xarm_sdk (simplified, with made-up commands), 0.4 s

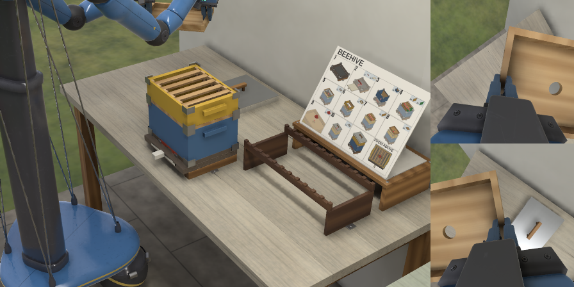R 689 -307 305, 33 9 -94, 26 -97 0, 12. L 624 -64 303, 34 9 -94, 26 -97 0, 12. Base. Camera -1650 -1455 1381, 76 36 -54, 43 -90 1
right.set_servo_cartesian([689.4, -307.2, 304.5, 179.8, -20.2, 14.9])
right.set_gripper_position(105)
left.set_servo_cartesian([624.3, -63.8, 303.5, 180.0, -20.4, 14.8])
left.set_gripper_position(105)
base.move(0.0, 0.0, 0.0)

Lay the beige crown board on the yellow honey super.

right.set_servo_cartesian([689.4, -307.5, 332.5, 179.8, -20.0, 15.0])
right.set_gripper_position(0)
left.set_servo_cartesian([624.1, -63.5, 331.0, 180.1, -20.7, 14.8])
left.set_gripper_position(0)
base.move(0.1, 0.1, 0.0)
